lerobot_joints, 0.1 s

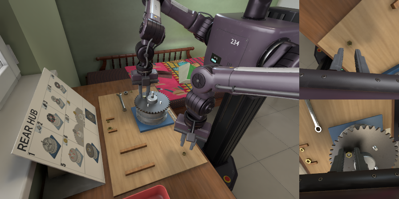R joints 120 25 -116 107 -70 22 89, 450 -87 132, 0 0 -100, -99 15 0, 21. L joints 119 47 -125 128 -68 7 31, 371 187 72, 0 0 -100, 69 -72 0, 24. Torso joints 665. Base. Camera 633 459 552, -28 -74 -61, -94 34 2
{"right_j1.pos": 119.7, "right_j2.pos": 24.9, "right_j3.pos": -116.2, "right_j4.pos": 107.1, "right_j5.pos": -70.0, "right_j6.pos": 21.6, "right_j7.pos": 88.5, "right_grip.pos": 19, "left_j1.pos": 119.0, "left_j2.pos": 47.2, "left_j3.pos": -125.0, "left_j4.pos": 128.4, "left_j5.pos": -68.0, "left_j6.pos": 7.3, "left_j7.pos": 30.5, "left_grip.pos": 22, "t1.pos": 664.7, "forward.pos": 0.0, "left.pos": 0.0, "turn_left.pos": 0.0}

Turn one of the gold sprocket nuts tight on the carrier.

{"right_j1.pos": 121.4, "right_j2.pos": 24.0, "right_j3.pos": -118.3, "right_j4.pos": 107.0, "right_j5.pos": -68.1, "right_j6.pos": 22.8, "right_j7.pos": 68.4, "right_grip.pos": 25, "left_j1.pos": 119.1, "left_j2.pos": 47.3, "left_j3.pos": -125.0, "left_j4.pos": 128.5, "left_j5.pos": -68.0, "left_j6.pos": 7.3, "left_j7.pos": 30.6, "left_grip.pos": 22, "t1.pos": 664.3, "forward.pos": 0.1, "left.pos": 0.0, "turn_left.pos": 0.0}
